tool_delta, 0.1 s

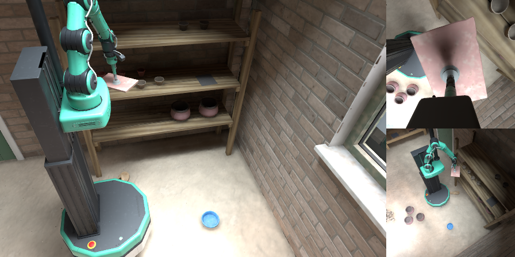R -386 847 1302, 4 100 4, 51 -6 86, 0. Camera 1847, 4 67 74, 100 -5 0

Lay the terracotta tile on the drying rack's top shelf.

R500502477499500500500
